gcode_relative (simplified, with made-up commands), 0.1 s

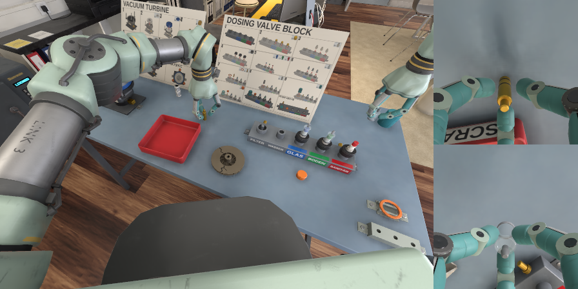R 472 -562 102, 1 0 -100, -96 28 -1, 15, tips 0 -16 145, 14 8 145, -13 7 145. L 603 -16 37, 0 0 -100, -13 -99 0, 25, tips 0 20 146, 18 -10 146, -18 -10 147. Base. Head -6 52. Camera 101 -11 488, 61 -6 -79, -10 -99 0

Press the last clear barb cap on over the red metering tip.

T1 G91 G1 X-13.3 Y16.8 Z10.5 A0.0 B0.0 C0.0 S0.5
T2 G91 G1 X0.0 Y0.0 Z0.0 A0.0 B0.0 C0.0 S25.4
